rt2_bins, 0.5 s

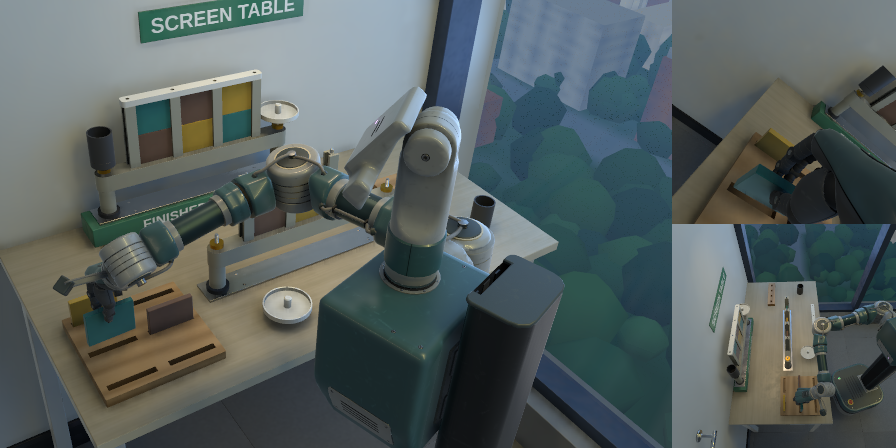R 609 99 115, 3 0 -100, 96 -29 3, 7, tips 15 34 124, 24 56 126, 6 57 125, -9 40 61, -21 39 55. Base. Camera -298 678 1073, 47 -67 -58, -78 -62 7

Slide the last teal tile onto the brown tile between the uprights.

0 125 98 212 130 128 128 255 128 128 128 128 128 128 128 128 128 128 128 126 128 129 126 128 128 128
